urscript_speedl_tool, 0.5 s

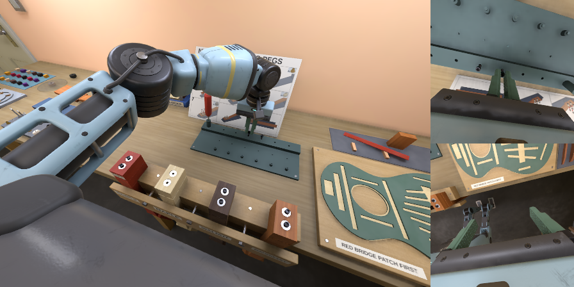R 404 147 -37, 0 100 0, 94 0 -34, 110. L 128 399 426, -1 100 -1, -94 -1 34, 9. Base. Head 20 48. Camera 449, 0 74 67, 100 0 0

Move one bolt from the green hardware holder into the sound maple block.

speedl(in_tool([0.000, 0.000, 0.000, 0.00, 0.00, 0.00]), a=5) # right
rq_move(0) # right
speedl(in_tool([0.042, 0.022, -0.111, 0.01, 0.01, -0.27]), a=5) # left
rq_move(254) # left
set_base([0.000, 0.000, 0.000])
set_head([0.00, 0.00])
